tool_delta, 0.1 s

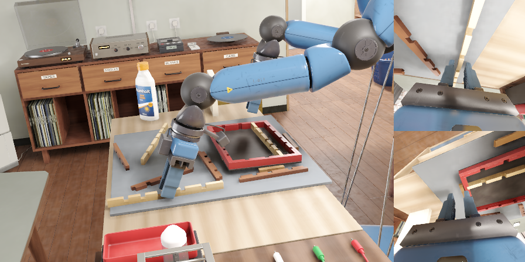R 123 431 1244, -29 95 -4, 1 -4 -100, 24. L -102 471 870, -38 92 -8, 19 0 -98, 25. Base. Camera 499, -3 37 93, 100 8 0

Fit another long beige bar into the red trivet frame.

R500500500 L500500500500500500475 B500500500
